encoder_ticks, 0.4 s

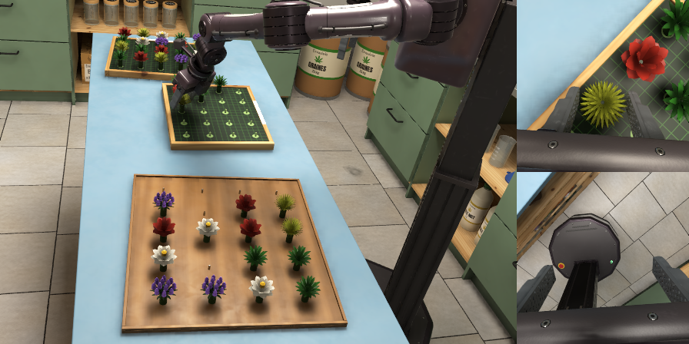R joints 148 27 -146 143 -39 16 -172, 308 -155 205, 0 0 -100, 0 -100 0, 110. L joints 81 36 -105 72 -45 -11 110, 658 206 57, 41 -10 -90, -24 -97 0, 52. Torso joints 849. Base. Camera -8 1368 780, 27 -77 -57, -90 -42 14
3735,2351,389,3679,1599,2229,92,110,2967,2461,852,2869,1541,1926,3305,52,849,0,0,2048

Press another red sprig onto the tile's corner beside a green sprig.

3733,2350,388,3677,1599,2229,91,110,2970,2462,853,2871,1535,1929,3306,58,849,0,0,2048
